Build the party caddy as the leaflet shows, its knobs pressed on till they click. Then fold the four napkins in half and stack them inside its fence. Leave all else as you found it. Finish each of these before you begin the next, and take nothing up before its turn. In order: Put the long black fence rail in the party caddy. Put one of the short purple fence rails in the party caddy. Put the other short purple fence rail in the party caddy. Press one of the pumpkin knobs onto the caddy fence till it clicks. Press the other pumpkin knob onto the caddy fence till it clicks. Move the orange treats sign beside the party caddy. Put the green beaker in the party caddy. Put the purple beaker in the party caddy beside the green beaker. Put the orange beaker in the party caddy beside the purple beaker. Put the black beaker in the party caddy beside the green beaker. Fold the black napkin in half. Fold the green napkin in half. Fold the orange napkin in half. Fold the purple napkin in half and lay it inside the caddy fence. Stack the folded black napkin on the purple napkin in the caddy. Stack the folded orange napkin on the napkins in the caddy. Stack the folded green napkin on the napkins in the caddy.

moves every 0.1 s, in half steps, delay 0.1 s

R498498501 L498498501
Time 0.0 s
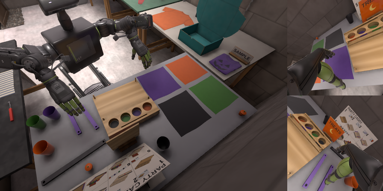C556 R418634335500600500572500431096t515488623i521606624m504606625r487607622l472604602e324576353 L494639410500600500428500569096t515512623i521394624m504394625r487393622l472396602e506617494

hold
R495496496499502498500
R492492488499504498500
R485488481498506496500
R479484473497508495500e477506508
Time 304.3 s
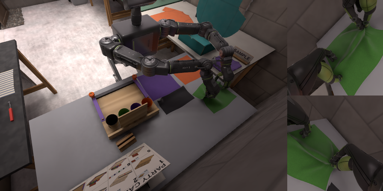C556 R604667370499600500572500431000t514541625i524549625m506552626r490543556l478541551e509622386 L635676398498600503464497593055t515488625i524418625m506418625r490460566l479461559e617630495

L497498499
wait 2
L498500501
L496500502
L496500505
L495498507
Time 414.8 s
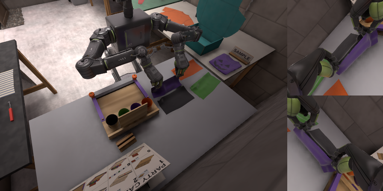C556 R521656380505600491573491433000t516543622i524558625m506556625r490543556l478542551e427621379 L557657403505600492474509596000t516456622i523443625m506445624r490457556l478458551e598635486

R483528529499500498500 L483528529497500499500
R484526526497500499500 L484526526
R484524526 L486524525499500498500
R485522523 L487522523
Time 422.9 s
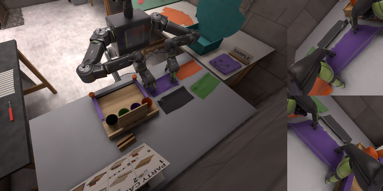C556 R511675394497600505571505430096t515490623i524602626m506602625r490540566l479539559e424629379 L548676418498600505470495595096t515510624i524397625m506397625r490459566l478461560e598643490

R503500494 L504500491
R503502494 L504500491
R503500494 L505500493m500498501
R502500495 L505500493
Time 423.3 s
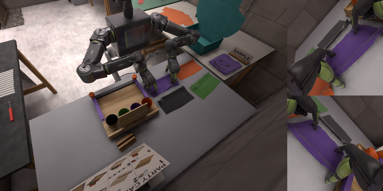C556 R512675393497600504571505430096t515490623i524602626m506603625r490540566l479539559e424629379 L549676416498600505470495595096t515510624i524397625m506396625r490459566l478461560e598643489

R503500494m500503499 L505502493m500499501
R503502494 L505502493
R503500494 L505502493
R503500494 L505502493
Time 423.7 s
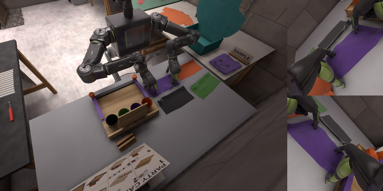C556 R513675391497600505571505430096t515490623i524602626m506604625r490540566l479539559e424630379 L550676414498600504470495595096t515510624i524397625m507398626r490459566l478461560e598643489

R503500494 L505502493
R504500495m500501501 L507500492m499497499
R503500496 L506500495
R501500497m500501501 L503502496m499497499
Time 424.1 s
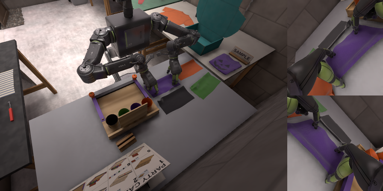C556 R514675390497600505571505430096t515490623i524602626m506604625r490540566l479539559e425630379 L551676412498600504470495595096t515510624i524397625m507397626r490459566l478461560e597643488

hold
Lm500498500
Rm499501500
hold
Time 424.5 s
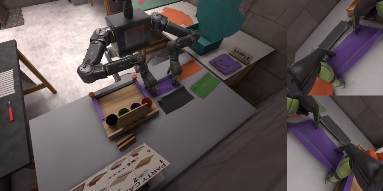C556 R514675389497600504571505430096t515490623i524602626m507603625r490540566l479539559e425630379 L552676412498600504470495595096t515510624i524397625m506396625r490459566l478461560e597643488

Lm500499501
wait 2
L501498502
R500498500 L501496502t500492501i500507501m500505500
R500496500 L500494500t500486501i500514501m500511500
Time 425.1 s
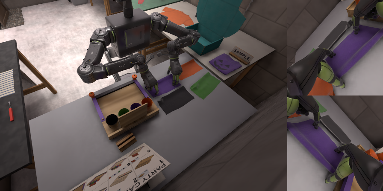C556 R514675389497600504571505430096t515490623i524602626m506603625r490540566l479539559e425630379 L552676412498600504470495595096t515510624i524397625m506396626r490459566l478461560e597643488

R498492501t500508501i500497500m500495500 L498492501i500512500
R497490504t500515501i500491500m500489500 L496490505t500491500i500509500m500511500
R497490504t500514501m500488500 Lt500490500i500510500m500512500
R497494504t500511500i500495498m500488500 L497496506498500501500t500490500i500511500m500512500
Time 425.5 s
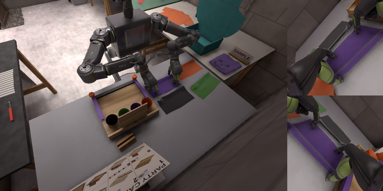C556 R514674389497600505571506430085t515498625i523597627m506598625r490540566l479539559e425629379 L552675412498600505470495595071t515496625i524411626m506407626r490459566l478461560e597642488

R497496504t500511500i500493499m500488500 L497498506t500490500i500510500m500512500
R496498505499500498500t500512500i500490500m500488500 L497500506t500491500m500505500
R496498505t500511500i500488500m500488500 L497498506499500498500t500498500i500504500m500506500
R497500506t500502500i500489500m500495500 L497498506t500497500
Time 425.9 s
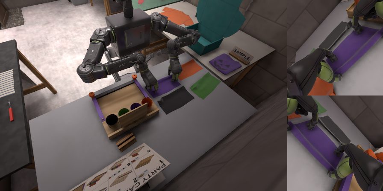C556 R513673390497600505571505430057t515513625i523586626m506583625r490540566l479539559e424629379 L551675413498600504470495595046t515484625i524423626m506421626r490459566l478461560e598642488

R497498506498500501500t500502500i500496500m500495500 L497498506497500499500t500498499i500504499m500503499
Rt500502500i500495500 L498500505t501492499i500506499m500504499r500500498l501500498
R497498504499498498500t500503499i500499499m500497499r500500499 L498500505t500499500i500500499m500501500r500501501l501500500
R496500505t500502500i500497500m500499500r501500500 L497498506t500501500i500498500
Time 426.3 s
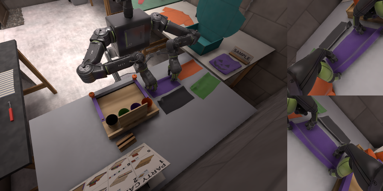C556 R513673391497600504571505430043t515517625i523577626m506575626r490540566l479539559e424629379 L551675414498600503470497595038t515480624i524428625m506426625r490459565l479461559e598642489

R496500505499500498500 L497498506r500500501l500500501
R497498506 L497498506
R497498506r499500500 L497498506497500499500
R497498504498500501500r499500500 L497498506
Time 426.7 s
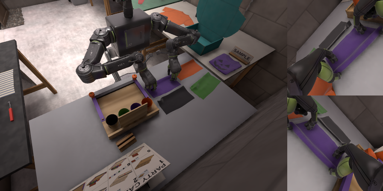C556 R512674392498600503571503430040t515519625i523574626m506574625r491540566l479539559e423629379 L550675415498600503470497595039t515481624i524426625m506426625r490460566l479461560e598643490

R497500504 L497500506
R496500505 L496500505
R496500505499500498500 L496498505
R497500504 L496500505499500498500
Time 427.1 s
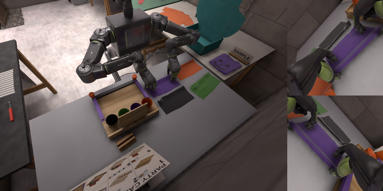C556 R512674392498600503571503430040t515519625i523574626m506574625r490540566l479539559e423629379 L549675416499600502470498595040t515481624i524426625m506426625r490460566l479461560e598643490

R499502503 L498502505
R499504503 L499504503
R499504503 L499504503
R499504503 L498504501
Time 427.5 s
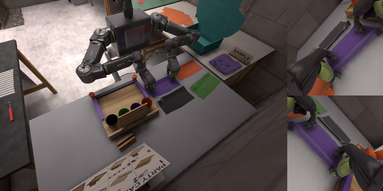C556 R511675392499600502571503430040t515519625i523574626m506574625r490540566l479539559e423630379 L549676416499600501470499595040t515481624i524426625m506426625r490460566l479461560e598643490

hold
L498500501
Rm501500500
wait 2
Rm500501500
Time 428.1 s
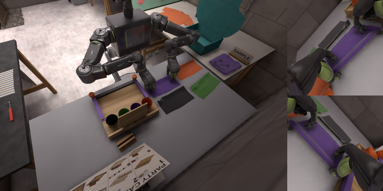C556 R511675393499600502571502430040t515519625i523574626m506574625r490540566l479539559e423630379 L549677416499600501470499595040t515481624i524426625m506426625r490460566l479461560e598644490

L501500502
R498500501
Lm501499500
R500500500
L498502501
L498500501m500499500
hold
Ri501501500
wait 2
Li500499501
Rt500502500i500499500 L498500501501500502500
R497500504t500507499i499497500m500498500r500500499 L499500503503500501500t500495500i500501500m500502500l500500499
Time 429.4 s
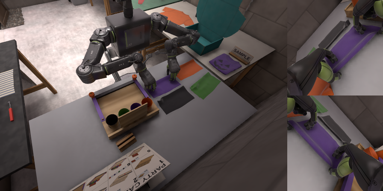C556 R512675392499600502571502430040t515519625i524574625m506574625r490540566l479539559e423631379 L549677416499600501470499595040t515481624i524426625m507426625r490460566l479461560e598644491

Rt501513498i499494499m500495499r500500497l500500497 Lt500496500i500504500m500504500l501500500
R497500504t501515496i499492498m500492498 L497502504i500503500m500502500
R496500505t501512497i499492498m500493498r500500497 L497502506t500497500i500505500m500504500
Rt500508498m500495499r500500497l501501498 Lt500497500i500502500m500501500
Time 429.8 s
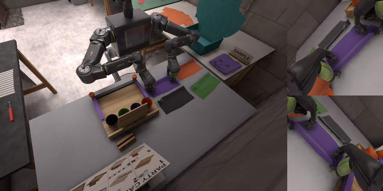C556 R511676393499600502571502430024t516530623i523569625m506570624r490540564l479540557e423631379 L549677416499600502470498595034t515477624i524427626m507428625r490460566l479461559e598644490

R497498504i500497500m500497500l501501498 L497502508t501491498i500505499m500504499r500500498l500500498
R497498504t500503500i500498500m500497500r500500497l501501498 Lt501486497i499508498m499506498r500500497
R497498504t500503500i500497500m499496500r500500497l500500498 L498502505i499509498m499506498l500500497
R496498502t500503500i500497500l500500498 L498500505t500492498m500505499r500500497
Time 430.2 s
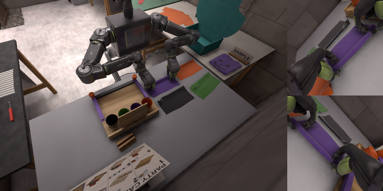C556 R511676393499600502571502430011t516538621i523563624m507565623r490540561l479541555e423631379 L549677417499600502470498595022t516468623i524431625m506432624r490460564l479461558e598644491

R495498503t500504499i500497500m500496499r500501497l500500498 Lt500495499i500505500m500504500r500500497l501499497
R496498505i500497500m500495499l500501498 L498498505
Rt500503499i500497500 L498498505t500497500i500504500m500503500r500500497l500499498
R497500504t500503500r500501499 L498500505t500496499i499505499m500503500l500500498
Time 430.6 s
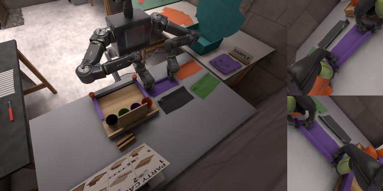C556 R510676394499600502571502430004t517541621i523560624m506562623r490541557l478541552e422631379 L548677418499600502470498595008t516460621i524437625m506438623r490460561l479460555e598644491

R496500505i500497500m500497500 Li499505499m500503500r500499497l500500498
Rt500503500r500502499 L500500504t500496499i499505499m500503500l500499498
R496498505t500504499i500496499m500496500 L498498505r500499498
Rt500505498m500496499 Lt500496499m500503499r500499498l500499499
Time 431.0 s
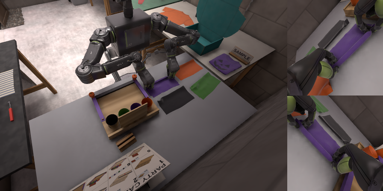C556 R510676394499600502571502430002t517542622i523558624m506560623r490542556l478541551e422631379 L548677418499600502470498595002t516458621i523441624m506441623r490459558l479460552e598644491

Ri499496499m500495499 Li500504499m500504499l500499499
Lt500496499r499499499
Lr499498499
Ri500495499 Lt500495499
Li499504499
Rt500506498 Lm499504498
Lt500495498m499505499
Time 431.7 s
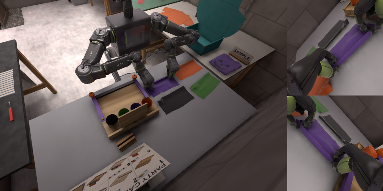C556 R510675395499600502571502430001t517542622i524557625m507558624r490543556l478541551e422631379 L548677419499600502470498595001t517457622i523442624m506441624r490457556l478458551e598644491

Rm499496498 Lt500494498
Rt499507498 L501500502i500505499
Lm500505498
Ri499495498m500496499
Lt500493497i499505498m500505498
hold
Rm500495498
hold
Rt499507497
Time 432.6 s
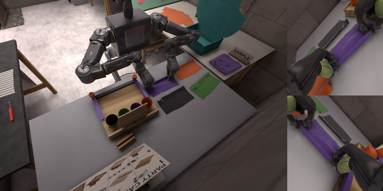C556 R510675395499600502571502430000t517542622i524557625m506557624r490543556l478541551e422631379 L548677419499600502470498595001t517458622i523442625m506442624r490457556l478458551e598644491

R499494498m499496499 L501494502
R501486497 L502488499500502500500
R502474495497498499500 L503476496497502499500
R503464494496498497500 L503464494496502497500
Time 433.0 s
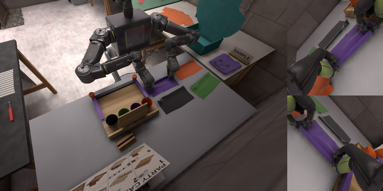C556 R510674394499600502571502430000t517542622i524557625m506555624r490543556l478541551e422630379 L548675418499600502471498596000t517458622i523442625m506444624r490457556l478458551e598643491

R504458491496498497500 L503456492496502497500
R506456490495498498500 L504456491496502497500
R506456490495498498500 L504454491496502497500
R504454491496498497500 L503452492496504497500
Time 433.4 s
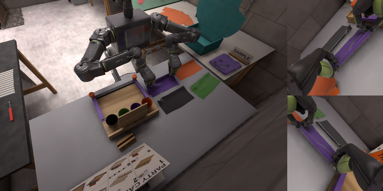C556 R511665392500600499573499431000t517542622i524557625m506555624r490543556l478541551e422626379 L550667416501600499472501596000t517457622i523442625m506444624r490457556l478458551e598640490

R502448490496498497500e496468502 L500448491497504499500
R496442488e492468502 L496444488497502499500
R493436486497498499500e490472503 L491438487497500499500
R490434485497500499500e488470504 L488434486497500499500
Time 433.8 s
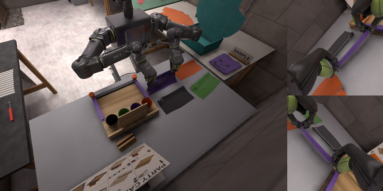C556 R511654389502600497573497432000t517542622i524557625m506555624r490543556l478541551e422620379 L549656414502600497474503597000t517457622i523442625m506444624r490457556l478458551e598634486

R487430484 L486432487497500499500
R485430485497500499500 L486430487496500497500
R488432486 L486432487
R489440488497500499500 L487438489497500499500e485460476
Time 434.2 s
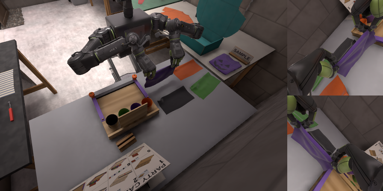C556 R509639386502600495574495433000t517542622i524557625m506555624r490543556l478541551e419614380 L547641410503600495474505596000t517457622i523442625m506444624r490457556l478458551e596626480

R491454491 L491454491e490470485
R495470496499500498500t500507498 L495470496e494480492
R497484499
hold
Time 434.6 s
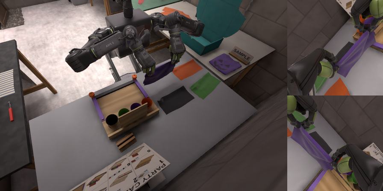C556 R507631384503600494574494433000t517543622i524557625m506555624r490543556l478541551e418610381 L545632408503600494474506596000t517457622i523442624m506444624r490457556l478458551e593620476

Ri499494498 L499498503
Rt500507497 L499498503
hold
hold
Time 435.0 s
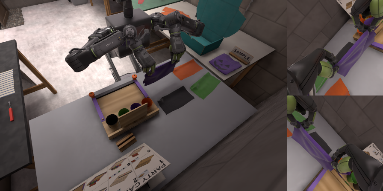C556 R507631384503600494574494433000t517543622i524557625m506555624r490543556l478541551e418610381 L545632408503600494474506596000t517457622i523442625m506444624r490457556l478458551e593619476

hold
hold
hold
hold
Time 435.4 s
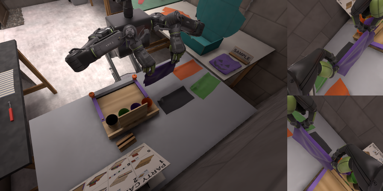C556 R507631384503600494574494433000t517543622i524557625m506555624r490543556l478541551e418610381 L545632408503600494474506596000t517457622i523442625m506444624r490457556l478458551e593619476

hold
hold
hold
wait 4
R491498496 L492498497
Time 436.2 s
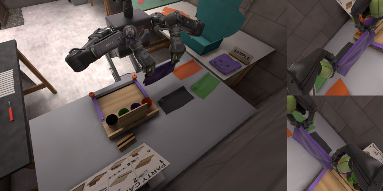C556 R507631384503600494574494433000t517543622i524557625m506555624r490543556l478541551e418610381 L545633408503600494474506596000t517457622i523442625m506444624r490457556l478458551e593619476

R481496490 L481496490
R465496480 L462496479
R452496473 L449494472e471476461
R440496468 L442494467e466464461
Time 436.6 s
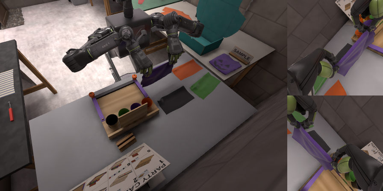C556 R503631381503600494574494433000t517543622i524557625m506555624r490543556l478541551e414611382 L541632406503600495474506596000t517457622i523442624m506444624r490457556l478458551e590618472

R437496465 L440494466e460466458
R438498462498502501500 L440496466
R440496463 L440496463
R443496464 L440498463e451482458
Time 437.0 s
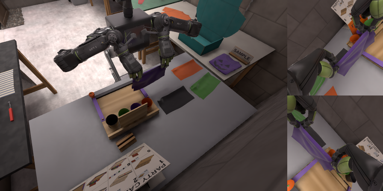C556 R489630372504600494573493432000t517543622i524557625m506555624r490543556l478541551e401614386 L527632397503600495474506596000t517457622i523442625m506444624r490457556l478458551e582612462

R441498465 L440498463e452464469
R441498465500502500500 L441498465497502499500e450470469
R441496465 L441498465e448486466
R440498463 L441498465e443492464
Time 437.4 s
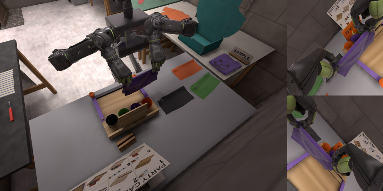C556 R476630364504600494573493432000t517543622i524557625m506555624r490543556l478541551e390618391 L514632388504600494475507597000t517457622i523442624m506444624r490457556l478458551e571606454

R439498462498502501500 L440496463e440492466
R443498464 L443498464e441486472
R447500467 L446500465498502501500e446472483
R456504467 L454502468e449468488
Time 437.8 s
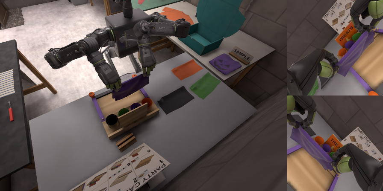C556 R463630355504600493572493431000t517543622i524557625m506555624r490543556l478541551e382620396 L501632380504600494475506597000t517457622i523442624m506444624r490457556l478458551e559604447

R463506467501502502500 L463506467e452472491
R470508468 L470508468e455478492
R474510468 L475510470e458484493
R480512470 L481512472e463496490
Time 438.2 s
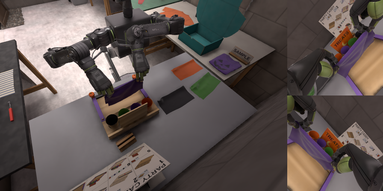C556 R456632348503600494572493431000t517543622i524557625m506555624r490543556l478541551e378621399 L493634372504600494476507597000t517457622i523442624m506444624r490457556l478458551e549598445

R484514474 L486512473e469506489
R494516480 L493516479
R502516486 L502518486
R507510492 L504512491
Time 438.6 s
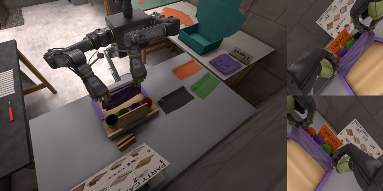C556 R453636342503600494572493431000t517543622i524557625m506555624r490543556l478541551e378622400 L490638366504600494476507597000t517457622i523442624m506444624r490457556l478458551e543599443

R504506495 L504506495
R502502499 L504502500
hold
L502498504
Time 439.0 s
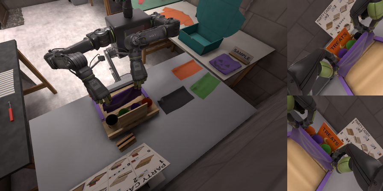C556 R454638341503600494572493431000t517543622i524557625m506555624r490543556l478541551e378623399 L491639365504600494476507597000t517457622i523442624m506444624r490457556l478458551e542600443

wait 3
R502496504
L502496504
hold
R502496504
L502498504
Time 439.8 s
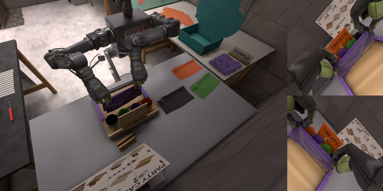C556 R454638341503600494572493431000t517543622i524557625m506555624r490543556l478541551e378623399 L491639365504600494476507597000t517457622i523442624m506444624r490457556l478458551e543600443

hold
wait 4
R501502502 L501502502
R503508501500498500500 L502508499
R504518498 L504516495
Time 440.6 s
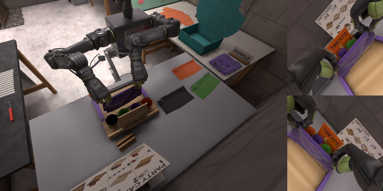C556 R454638341503600494572493431000t517543622i524557625m506555624r490543556l478541551e378623399 L491640365504600494476507597000t517457622i523442624m506444624r490457556l478458551e543600443

R503524496 L506522495
R501528497 L504528495
R501530502499500498500 L503530496
R499530507 L501530502
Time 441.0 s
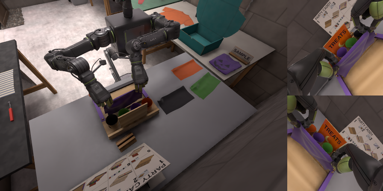C556 R454644340503600494572493431000t517543622i524557625m506555624r490543556l478541551e378624399 L492646363504600494476507597000t517457622i523442624m506444624r490457556l478458551e543603442

R495528512 L497528508
R492526515497498499500 L494526514
R490524519 L490526521
R489522522 L488526524497500499500e499502498
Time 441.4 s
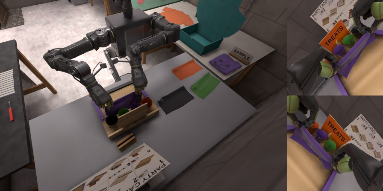C556 R453651342504600493573492432000t517543622i524557625m506555624r490543556l478541551e374625403 L491652365504600494476507597000t517457622i523442624m506444624r490457556l478458551e544607441

R488520524499500498500 L488524524
R489522526497500499500 L488522524497500499500
R488522524497500499500 L488522524
R488520524 L488520524499500498500e497520495
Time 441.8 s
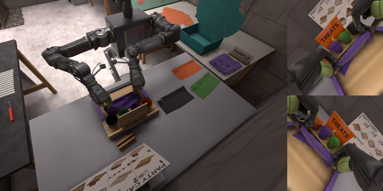C556 R450656346505599491573490432000t517543622i524557625m506555624r490543556l478541551e370626408 L488658369504600492476509597000t517457622i523442624m506444624r490457556l478458551e545607441

R486520525499500498500 L488520524499500498500e499528494
R486520525 L486522525497500499500e496528493
R486520525497500499500 L488520524e495516496
R488518524497500499500 L488520524499500498500e494510497
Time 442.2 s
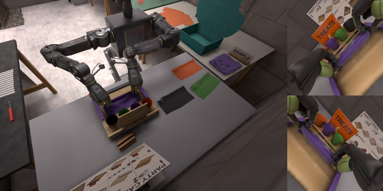C556 R447661351506599490572489432000t517543622i524557625m506555624r490543556l478541551e365625414 L485663374505599490476510597000t517457622i523442624m506444624r490457556l478458551e546612440

R490516523 L490518523499500498500e495518496
R490514521499500498500 L490516521497500499500e495528494
R492514520 L491514518e495526496
R492514520497500499500 L490514519
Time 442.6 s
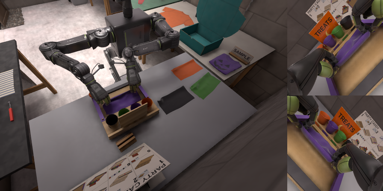C556 R445665355507599489572488432000t517543622i524557625m506555624r490543556l478541551e362624419 L483666378506599489476512596000t517457622i523442624m506444624r490457556l478458551e546616439

R491512518 L491512518499500498500
R491510518 L490512519
R490510519 L490512519
R490508519 L492510520
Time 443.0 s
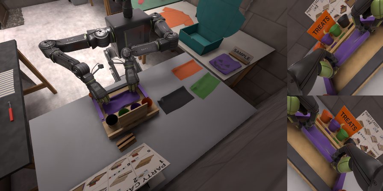C556 R443668359507599488572487432000t517543622i524557625m506555624r490543556l478541551e360624423 L480670382507599489476513596000t517457622i523442624m506444624r490457556l478458551e545619439

R491506518 L493508517e494522497
R496504513 L494504514e494524497
R497502508 L496502509e495520498
Le497510499
